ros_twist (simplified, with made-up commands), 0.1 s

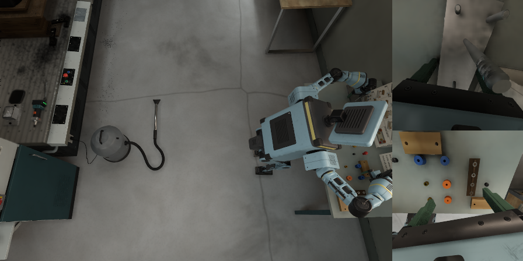R 439 -368 171, 0 0 -100, 24 -97 0, 110. L 646 381 14, 1 1 -100, 100 -4 1, 91. Base. Camera -732 -548 1793, -1 35 -94, 100 -2 -2

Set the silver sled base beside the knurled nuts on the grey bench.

right_twist: {linear: {x: 0.000, y: 0.000, z: 0.000}, angular: {x: 0.00, y: 0.00, z: 0.00}}
right_gripper: {position: 0.110}
left_twist: {linear: {x: 0.000, y: 0.000, z: 0.000}, angular: {x: 0.00, y: 0.00, z: 0.00}}
left_gripper: {position: 0.051}
cmd_vel: {linear: {x: 0.000, y: 0.000}, angular: {z: 0.00}}
